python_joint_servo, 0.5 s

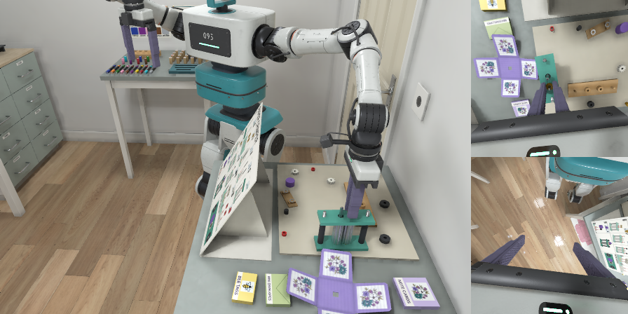R joints 128 34 -92 107 -54 99 -105, 354 -117 1167, 0 0 -100, 0 100 0, 128. L joints -32 109 1 61 -58 71 -81, 365 687 934, 0 0 -100, -79 -61 0, 18. Torso joints 379. Base. Camera 1054 912 1539, -63 -56 -55, -65 76 -3
right.servo_j([2.229, 0.593, -1.605, 1.862, -0.948, 1.724, -1.832])
right.gripper.move(0.128)
left.servo_j([-0.565, 1.903, 0.016, 1.061, -1.017, 1.244, -1.420])
left.gripper.move(0.018)
torso.move(0.379)
base.move(0.000, 0.000, 0.000)

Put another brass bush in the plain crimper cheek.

left.servo_j([-0.578, 1.903, 0.017, 1.061, -1.012, 1.235, -1.392])
left.gripper.move(0.010)
